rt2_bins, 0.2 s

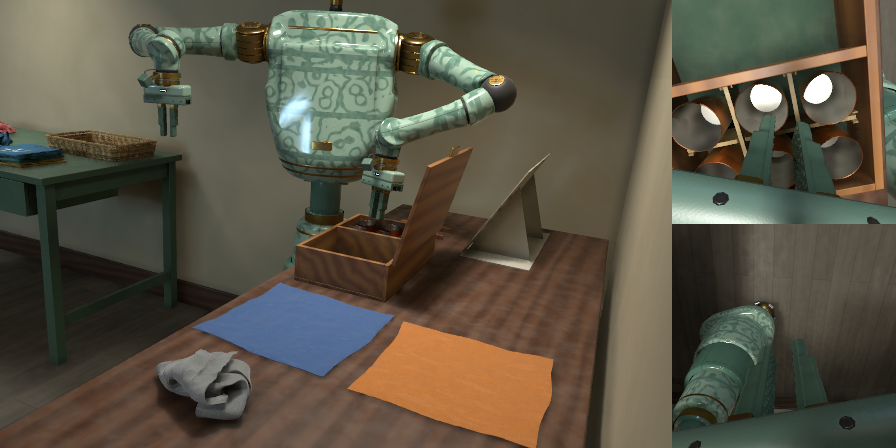R 328 -381 300, -1 1 -100, -4 -100 -1, 16. L 304 180 126, 9 -8 -99, -69 -73 0, 17. Base. Camera 1782 240 516, -95 -11 -28, -13 99 7

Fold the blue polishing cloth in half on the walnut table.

0 128 128 128 128 128 128 218 129 128 144 127 129 146 208 128 128 128
